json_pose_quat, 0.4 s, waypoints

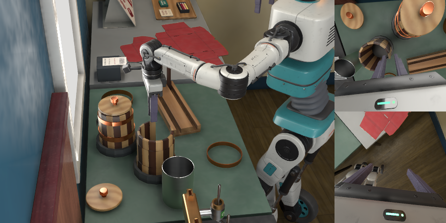R 381 -318 321, 0 0 -100, 0 -100 0, 128. L 335 562 197, 0 0 -100, 77 -64 0, 30. Base. Camera -516 1555 1130, 51 -64 -57, -78 -62 0
{"right": {"position": [0.381, -0.318, 0.321], "rotation": [0.000, -1.000, 0.000, 0.000], "gripper": 0.128}, "left": {"position": [0.335, 0.562, 0.197], "rotation": [0.001, -0.905, -0.426, -0.001], "gripper": 0.030}, "base": [0.000, 0.000, 0.000]}

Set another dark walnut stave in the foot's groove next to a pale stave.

{"left": {"position": [0.414, 0.432, 0.208], "rotation": [0.000, -0.980, -0.200, 0.002]}}
